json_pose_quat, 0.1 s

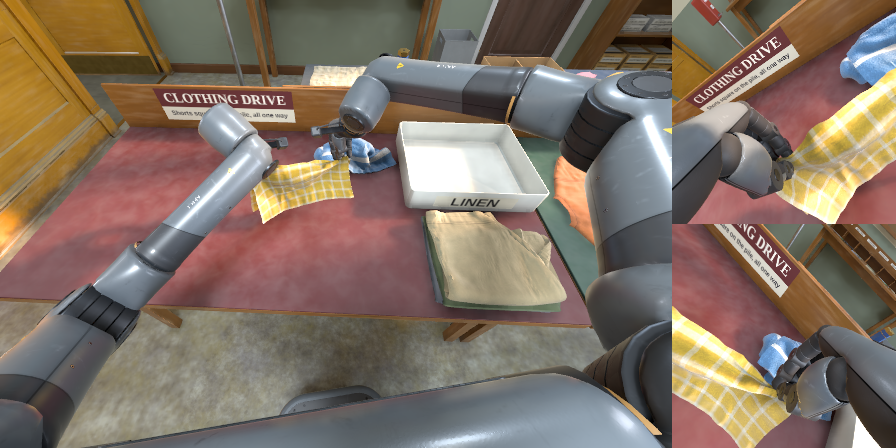R 673 -96 176, 1 0 -100, 100 10 1, 0, tips 16 51 119, 24 56 124, 6 58 125, -13 52 121. L 649 112 161, -1 1 -100, -100 -10 1, 0, tips 17 -47 120, 25 -59 124, 6 -57 123, -13 -55 121. Base. Head -8 53. Camera 124 -10 621, 60 -8 -80, -14 -99 0
{"right": {"position": [0.673, -0.096, 0.176], "rotation": [0.004, 0.672, 0.740, 0.004], "gripper": 0.000, "thumb": [0.016, 0.051, 0.119], "index": [0.024, 0.056, 0.124], "middle": [0.006, 0.058, 0.125], "ring": [-0.013, 0.052, 0.121]}, "left": {"position": [0.649, 0.112, 0.161], "rotation": [0.001, -0.741, 0.671, 0.005], "gripper": 0.000, "thumb": [0.017, -0.047, 0.120], "index": [0.025, -0.059, 0.124], "middle": [0.006, -0.057, 0.123], "ring": [-0.013, -0.055, 0.121]}, "base": [0.000, 0.000, 0.000], "head": [-0.141, 0.924]}

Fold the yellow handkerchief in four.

{"right": {"position": [0.665, -0.097, 0.168], "rotation": [0.012, 0.672, 0.740, 0.012], "thumb": [0.021, 0.068, 0.109], "index": [0.023, 0.041, 0.118], "middle": [0.006, 0.049, 0.120]}, "left": {"position": [0.641, 0.112, 0.154], "rotation": [0.010, -0.741, 0.671, -0.004], "thumb": [0.021, -0.068, 0.109], "index": [0.024, -0.043, 0.118], "middle": [0.006, -0.052, 0.121]}, "head": [-0.144, 0.923]}
